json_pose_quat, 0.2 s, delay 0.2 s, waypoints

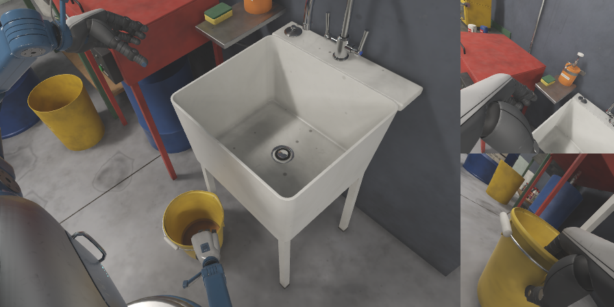R 450 271 193, 15 35 -92, 35 86 38, 17, tips 22 44 177, 30 81 178, 6 82 178, -17 83 173, -39 91 155. L 563 439 1105, 65 -42 -63, -48 -87 8, 136, tips 21 15 175, 30 -148 177, 6 -149 178, -18 -150 173, -40 -147 146. Camera 284 -354 1630, 32 52 -79, 76 -64 -10
{"right": {"position": [0.450, 0.271, 0.193], "rotation": [0.041, 0.188, 0.963, 0.191], "gripper": 0.017, "thumb": [0.022, 0.044, 0.177], "index": [0.030, 0.081, 0.178], "middle": [0.006, 0.082, 0.178], "ring": [-0.017, 0.083, 0.173], "little": [-0.039, 0.091, 0.155]}, "left": {"position": [0.563, 0.439, 1.105], "rotation": [0.144, 0.879, -0.210, 0.404], "gripper": 0.136, "thumb": [0.021, 0.015, 0.175], "index": [0.030, -0.148, 0.177], "middle": [0.006, -0.149, 0.178], "ring": [-0.018, -0.150, 0.173], "little": [-0.040, -0.147, 0.146]}}

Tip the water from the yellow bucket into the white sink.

{"right": {"position": [0.450, 0.272, 0.192], "rotation": [0.041, 0.190, 0.962, 0.193], "gripper": 0.012, "thumb": [0.021, 0.043, 0.177], "index": [0.030, 0.075, 0.178], "middle": [0.006, 0.077, 0.178], "ring": [-0.017, 0.078, 0.173], "little": [-0.039, 0.092, 0.155]}, "left": {"position": [0.562, 0.439, 1.105], "rotation": [0.143, 0.879, -0.210, 0.404]}}
